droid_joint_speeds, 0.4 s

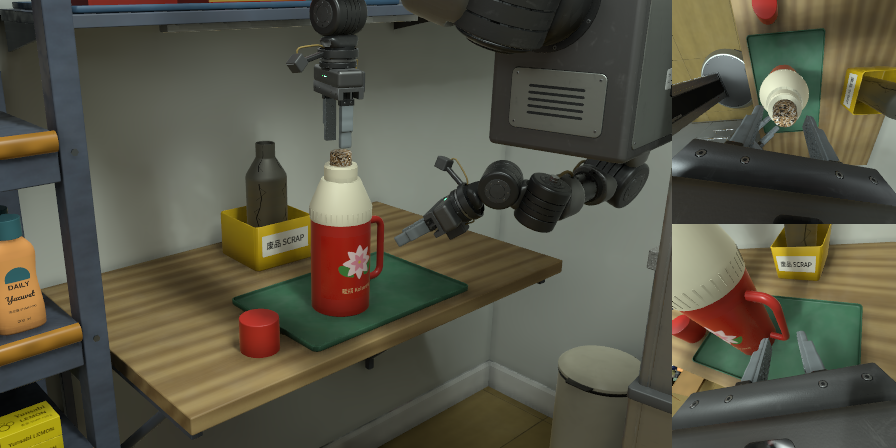R joints 17 24 -83 117 62 -55 5, 436 -73 130, 78 26 -57, 32 -95 0, 36. L joints 109 6 -111 98 -68 15 -113, 501 50 329, 1 0 -100, 91 -42 1, 56. Torso joints 909. Base. Camera -328 975 588, 63 -70 -32, -74 -67 0

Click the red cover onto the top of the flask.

[0.00, 0.01, 0.00, 0.01, -0.01, 0.00, 0.02, 0.67, 0.14, 0.53, -0.12, 0.39, 0.02, -0.03, -0.19, 0.49, -0.001, 0.000, 0.000, 0.000]
